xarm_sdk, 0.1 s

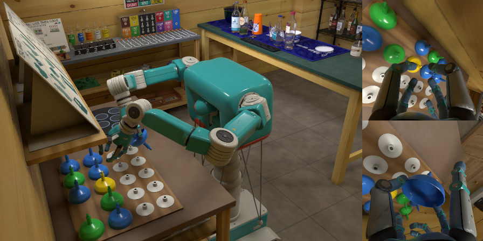R 491 95 177, -10 45 -89, -2 89 46, 76, tips 0 -47 123, 81 0 120, 0 42 123, -81 0 120. L 631 183 198, 54 -27 -80, 82 -4 57, 36, tips 0 24 123, 25 0 123, 0 -25 123, -25 0 123. Base. Camera 803 1174 871, -37 -79 -49, -89 45 -5
right.set_servo_cartesian([491.3, 95.0, 177.3, 152.8, -4.7, -176.3])
right.set_gripper_position(509)
right.move_thumb(0.0, -47.4, 123.1)
right.move_index(80.7, 0.0, 120.2)
right.move_middle(0.0, 41.5, 123.1)
right.move_ring(-80.7, 0.0, 120.2)
left.set_servo_cartesian([631.4, 182.9, 197.6, 144.3, 11.6, 78.9])
left.set_gripper_position(241)
left.move_thumb(0.0, 24.2, 122.7)
left.move_index(24.6, 0.0, 123.5)
left.move_middle(0.0, -24.9, 123.4)
left.move_ring(-24.5, 0.0, 123.1)
base.move(0.0, 0.0, 0.0)

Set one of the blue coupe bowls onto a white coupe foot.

right.set_servo_cartesian([484.0, 115.8, 166.0, 161.9, 8.4, -168.8])
right.set_gripper_position(405)
right.move_thumb(0.0, -37.9, 122.4)
right.move_index(85.2, 0.0, 117.1)
right.move_middle(0.0, 27.0, 120.1)
right.move_ring(-85.2, 0.0, 117.1)
left.set_servo_cartesian([663.4, 198.1, 194.1, 141.7, -3.6, 69.9])
left.move_thumb(0.0, 24.3, 122.7)
left.move_index(24.7, 0.0, 123.5)
left.move_ring(-24.4, 0.0, 123.2)
